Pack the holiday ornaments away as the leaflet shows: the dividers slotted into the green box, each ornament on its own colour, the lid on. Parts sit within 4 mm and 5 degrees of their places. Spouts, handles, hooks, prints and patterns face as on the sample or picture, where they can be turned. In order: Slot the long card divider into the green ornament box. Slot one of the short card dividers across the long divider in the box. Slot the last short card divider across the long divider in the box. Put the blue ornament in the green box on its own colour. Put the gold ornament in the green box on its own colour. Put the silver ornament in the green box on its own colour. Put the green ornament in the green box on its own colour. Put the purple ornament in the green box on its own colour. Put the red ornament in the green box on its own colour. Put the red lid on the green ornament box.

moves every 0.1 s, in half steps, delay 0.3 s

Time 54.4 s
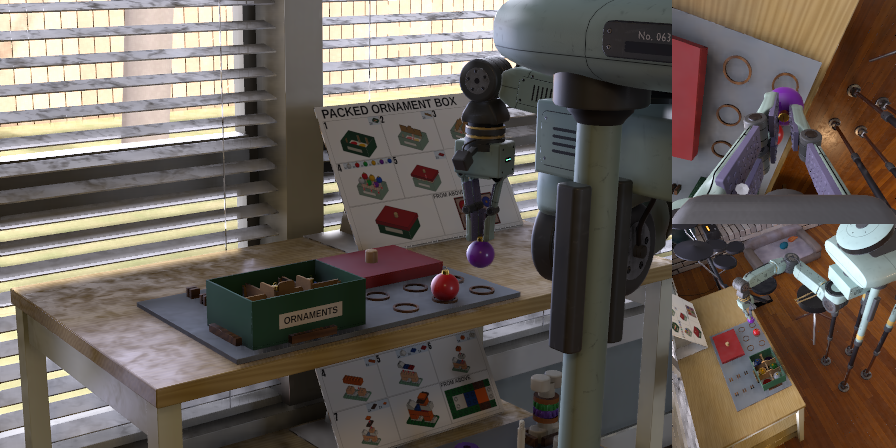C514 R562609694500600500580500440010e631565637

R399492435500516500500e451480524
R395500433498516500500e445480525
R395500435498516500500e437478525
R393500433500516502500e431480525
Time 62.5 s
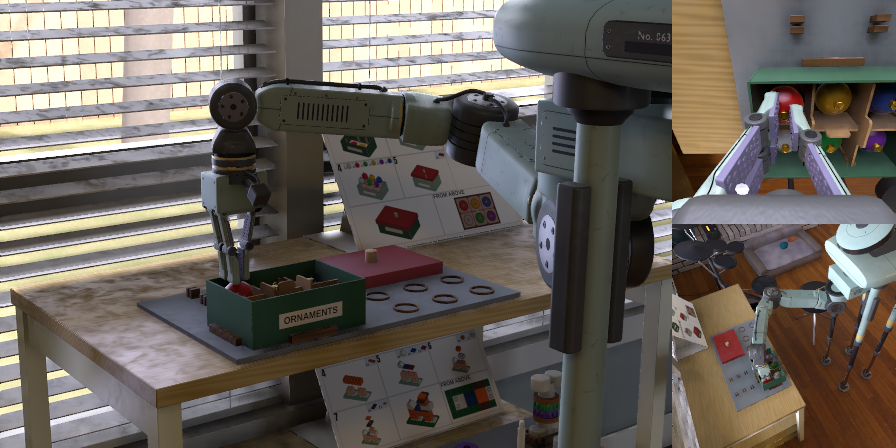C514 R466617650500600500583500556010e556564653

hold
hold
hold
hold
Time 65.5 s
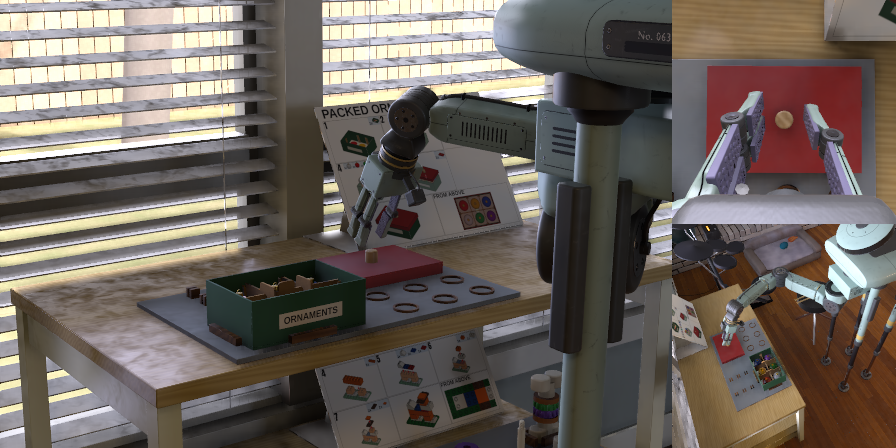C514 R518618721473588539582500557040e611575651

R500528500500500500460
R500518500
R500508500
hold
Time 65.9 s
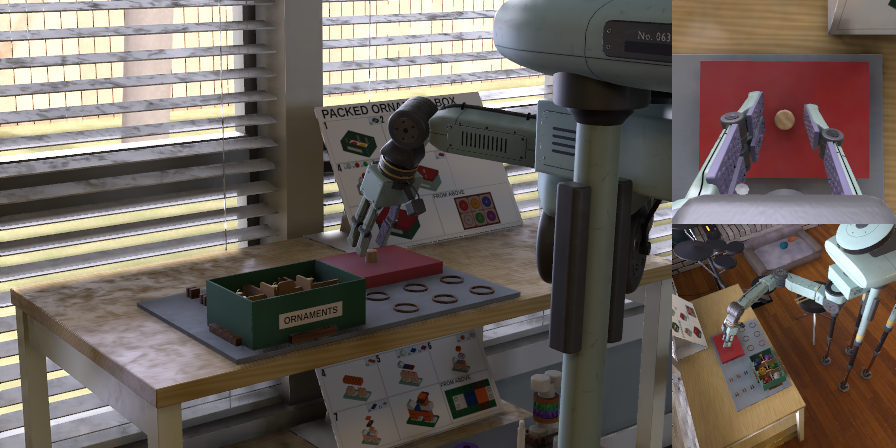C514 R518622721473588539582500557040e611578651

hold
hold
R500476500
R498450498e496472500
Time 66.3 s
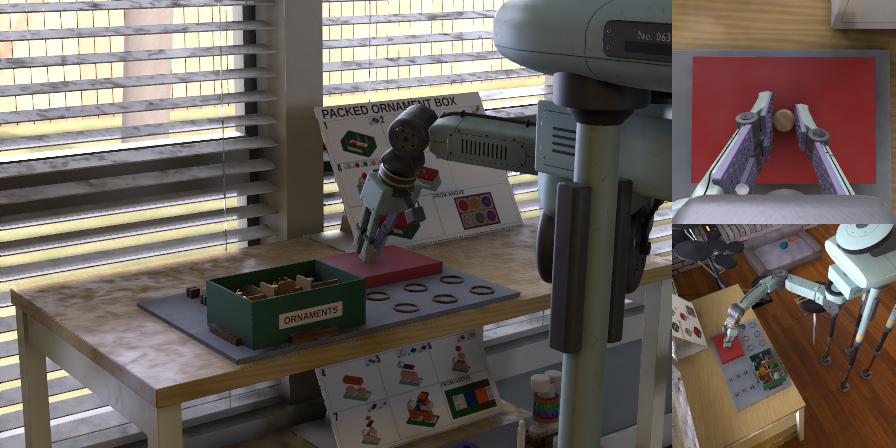C514 R518625721473588539582500557021e611579651

R496426492e492456500
R491412484e494450496
R480420459
R465438432
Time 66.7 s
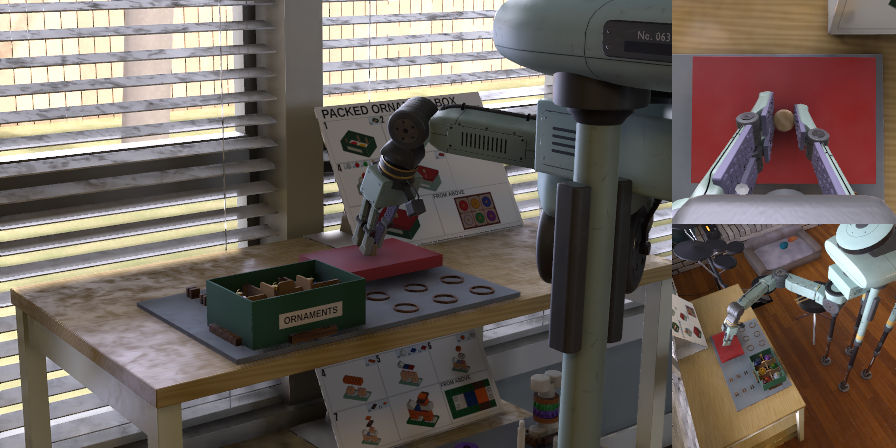C514 R518620721474588538582500557020e611576651

R454462412e494468496
R451486402e492474498
R449498401e486480501
R447500399e476482505
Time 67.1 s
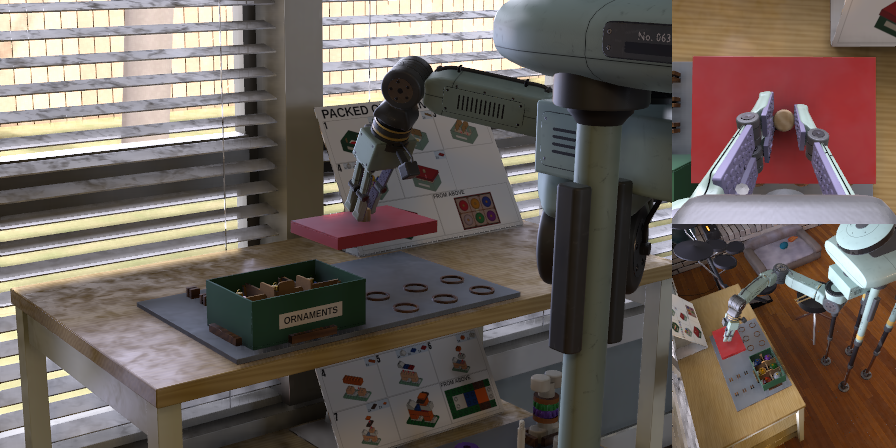C514 R514604712473588539582500557020e610567650

R447500395e470484507
R449500397e466482506
R449500399e458476506
R447500397e450478508
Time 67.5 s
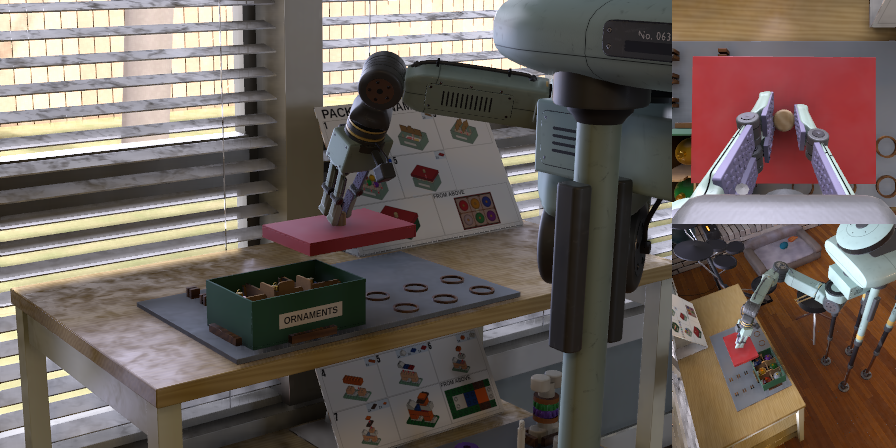C514 R502602690474588539582500557020e607562650

R451502406500498500500e448482507
R454506412e446482505
R469512436e460490504
R482516459e474498503
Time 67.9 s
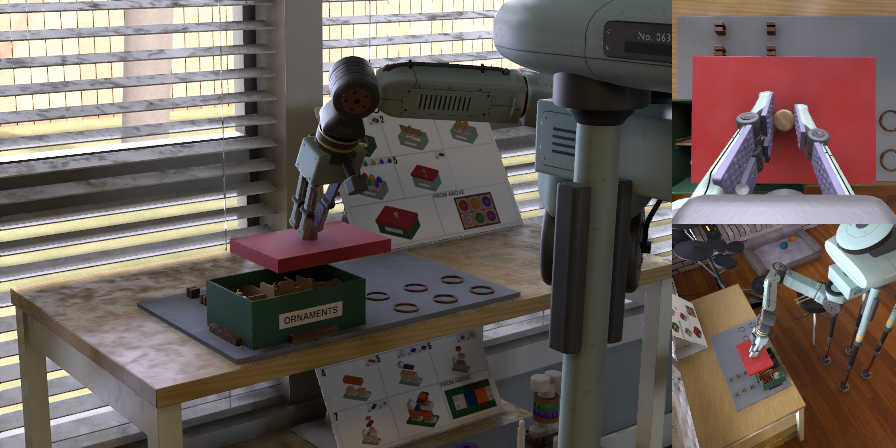C514 R491602667474588539582500557020e597557651

R491512482
hold
hold
hold
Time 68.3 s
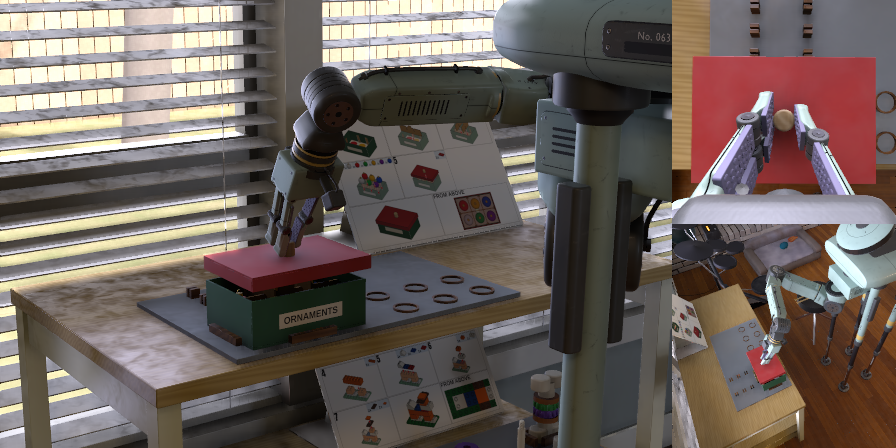C514 R484604652473588539582500557020e588554652

R500512502
R502526502
R502532502
R500528500
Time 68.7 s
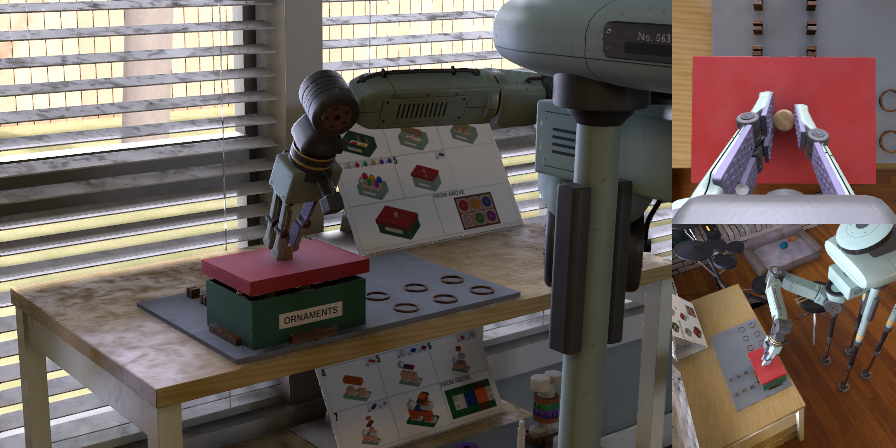C514 R484605652473588539582500557020e587555652

R500520500
R500514500
R500506500
hold
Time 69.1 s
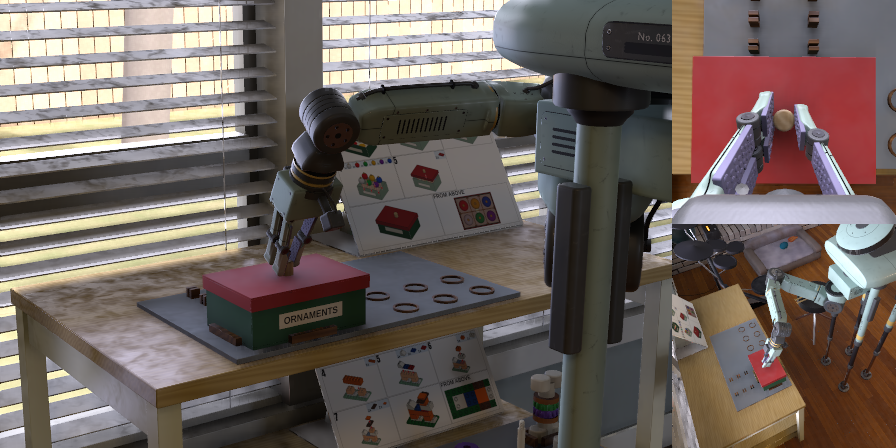C514 R484611652473588539582500557020e587558653

hold
R500506500498500500518
hold
hold
hold
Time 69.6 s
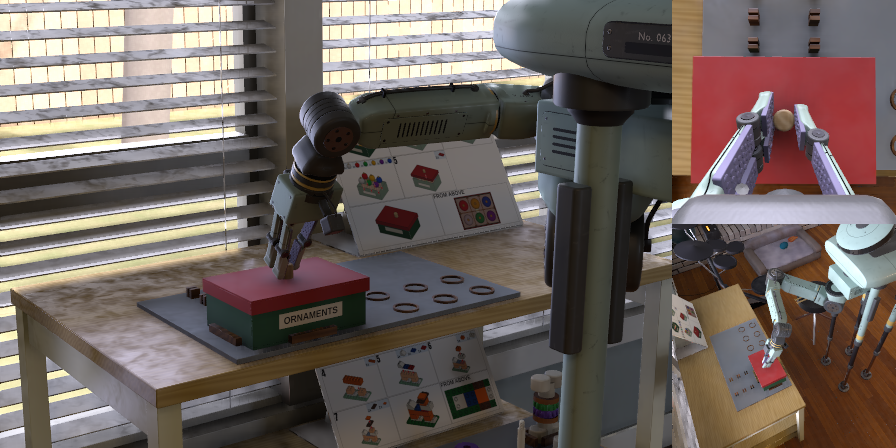C514 R484612652473588539582500557020e587559653

hold
hold
hold
hold
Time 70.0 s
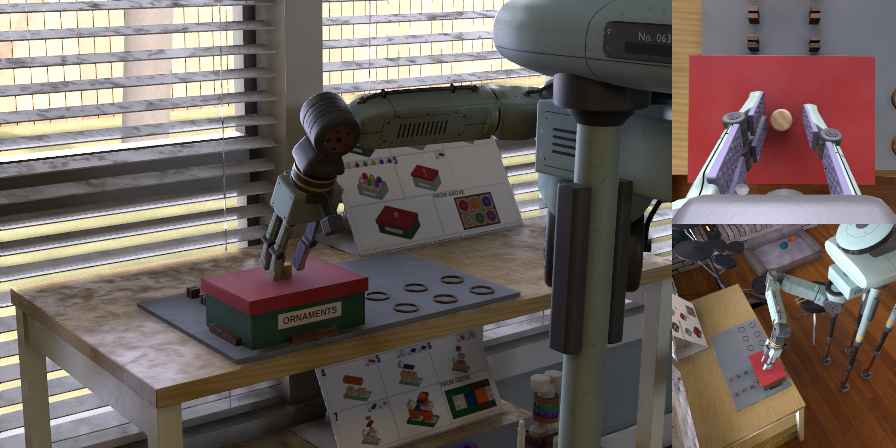C514 R484612652473588538582500557038e588559654

R500478498500500500540e500480494
R502454498502500500540
R506428492502500500540
R511414486500500500536e502484494
R513408483e496494498
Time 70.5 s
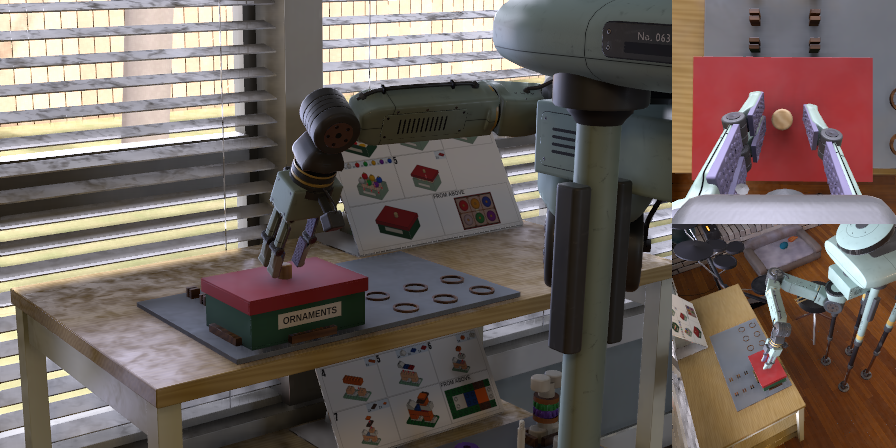C514 R484609652473588538582500557041e588558653

R515412479
R511432483
R507456488
R504478494
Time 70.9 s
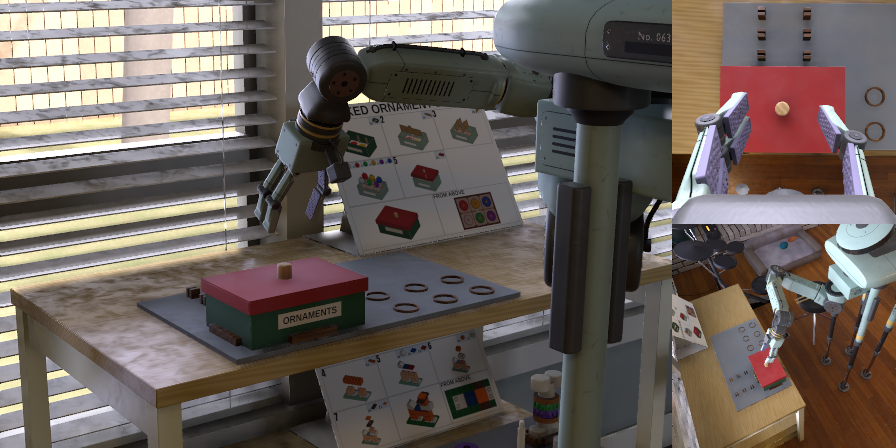C514 R486591649472588538582500558073e588553652

R502494498
hold
hold
hold
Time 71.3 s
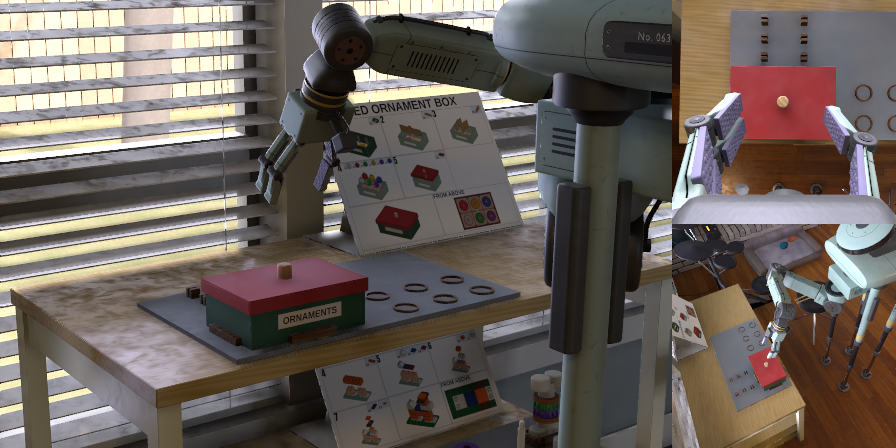C514 R488582646473588538582500557080e588550650

hold
hold
hold
hold
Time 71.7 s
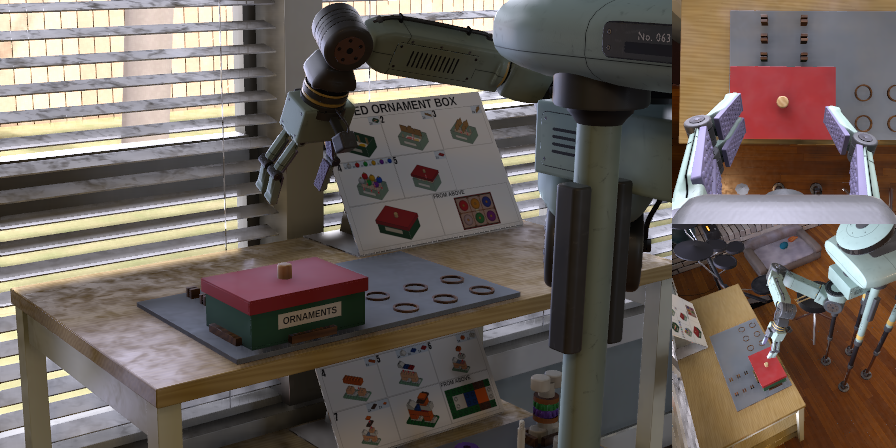C514 R488582646473588538582500557080e588550650

hold
hold
hold
hold
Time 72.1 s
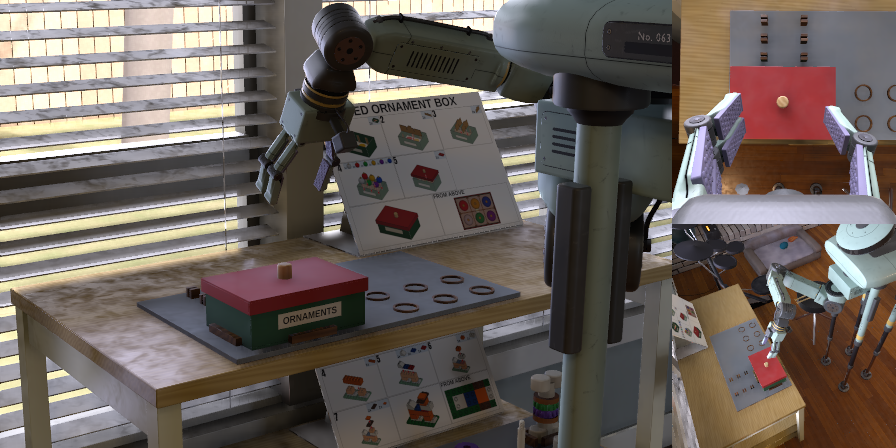C514 R488582646473588538582500557080e588550650

done
